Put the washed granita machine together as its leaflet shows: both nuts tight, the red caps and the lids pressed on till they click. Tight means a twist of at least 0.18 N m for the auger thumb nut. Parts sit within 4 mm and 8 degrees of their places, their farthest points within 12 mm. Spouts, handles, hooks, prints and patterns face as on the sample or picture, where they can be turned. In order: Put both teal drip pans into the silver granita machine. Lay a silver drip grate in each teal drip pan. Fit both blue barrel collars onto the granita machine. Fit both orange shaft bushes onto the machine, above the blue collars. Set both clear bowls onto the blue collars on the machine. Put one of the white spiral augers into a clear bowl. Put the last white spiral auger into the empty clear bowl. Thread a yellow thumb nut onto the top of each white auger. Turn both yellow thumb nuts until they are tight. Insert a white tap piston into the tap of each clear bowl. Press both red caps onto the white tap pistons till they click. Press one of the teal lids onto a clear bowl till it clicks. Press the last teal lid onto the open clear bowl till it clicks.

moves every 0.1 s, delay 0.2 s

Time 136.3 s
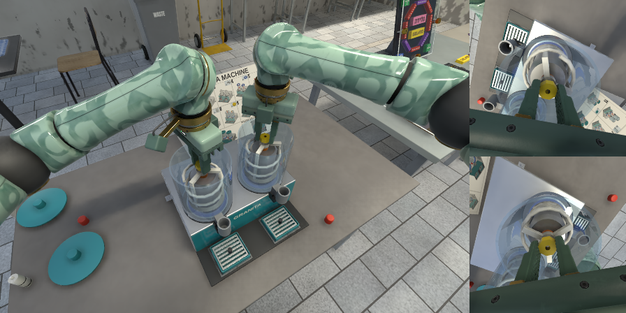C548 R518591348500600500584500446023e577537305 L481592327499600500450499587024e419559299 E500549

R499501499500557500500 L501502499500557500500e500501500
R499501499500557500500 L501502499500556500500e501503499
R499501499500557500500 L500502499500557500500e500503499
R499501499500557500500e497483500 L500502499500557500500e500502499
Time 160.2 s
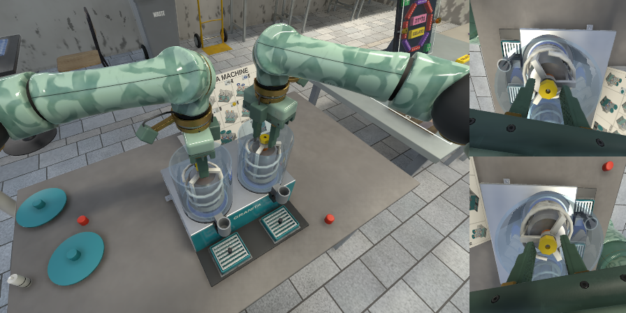C548 R518592348500600499583500444038e577539305 L482592326500600500450500586038e414539301 E500549

R500500499501448500500e501509499 L500499499500448500500
R501500499500448500500 L500499499500448500500
R500499500500447500500 L500499499499448500500
R500500500500448500500 L500499500500448500500
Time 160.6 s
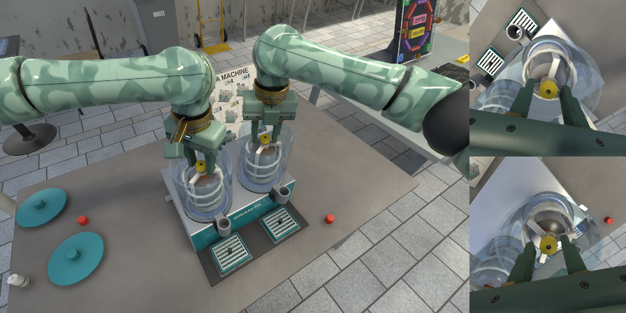C548 R518592347499600500598501519038e577543304 L482592326500600500403500525038e415531301 E500549

R500500500500448500500 L499499500500447500500e501486499
R500500499500451500500 L500499499500452500500
R500500499501469500500 L500500499500470500500
R500499500501489500483 L500500500500489500483
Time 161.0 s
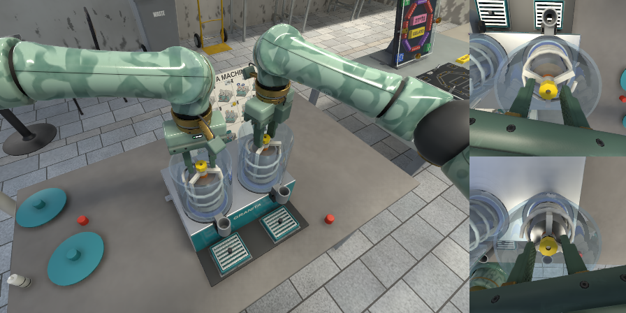C548 R518592348498600500557501582038e576549303 L482592326500600500413500450038e416525301 E500549

hold
hold
hold
R499499499500504500500 L500499500500504500500
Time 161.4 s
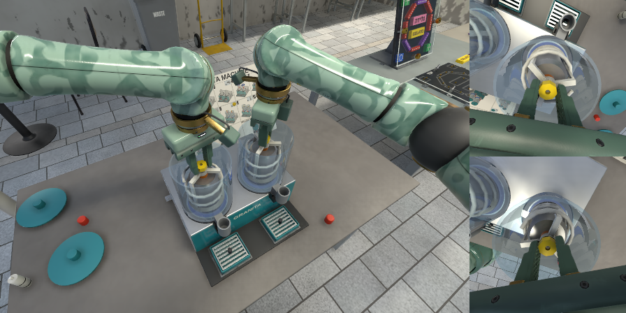C548 R518592348498600501540500591024e576549303 L482592326500600500424500435026e416524301 E500549

R499499499499522500500 L500499500500522500495
R499499499499542500500 L500499500500542500500
R499499499499551501500 L500499500500552499500
R499499499500552501500 L501499500500553499500
